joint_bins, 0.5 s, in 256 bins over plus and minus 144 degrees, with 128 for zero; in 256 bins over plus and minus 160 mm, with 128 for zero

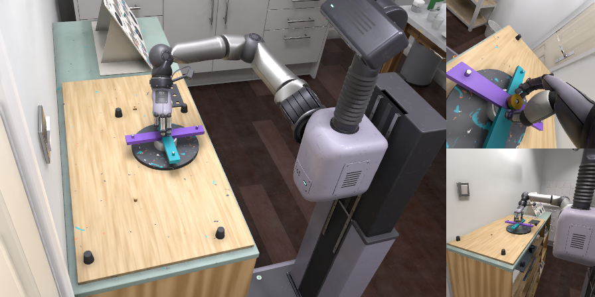R joints 142 81 43 98 -49 -78 -65, 422 -291 87, -1 -1 -100, 21 98 -2, 35, tips 13 15 104, 20 63 105, 5 63 105, -8 34 55. Torso joints 720. Base. Camera 620 656 898, -28 -69 -67, -95 30 9

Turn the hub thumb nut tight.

117 110 130 116 130 105 80 110 128 128 128 128 127 128 128 128 128 128 128 128 128 128 128 128
